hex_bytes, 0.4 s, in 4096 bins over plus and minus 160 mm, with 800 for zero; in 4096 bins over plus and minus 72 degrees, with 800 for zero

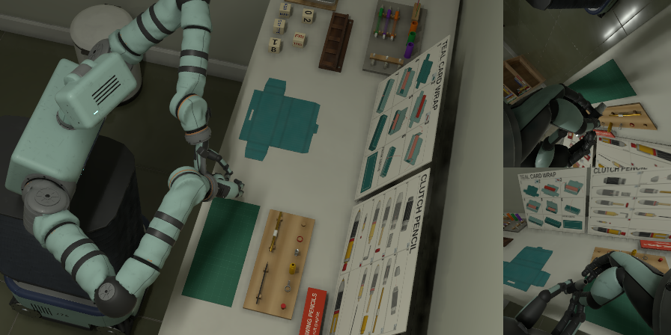R -24 1607 981, -3 69 73, 90 34 -29, 29, tips 12 18 104, 18 61 105, 3 59 105. L -30 1626 1004, 83 42 -37, 56 -64 52, 10, tips 14 -27 105, 18 -50 105, 3 -49 105. Base. Camera 1777, 2 84 54, 100 -2 0

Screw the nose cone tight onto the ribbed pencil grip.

800800800800800800AEA80E82380D8017F080D800800800800800800800800800FFF800800800800800800800800800800800800
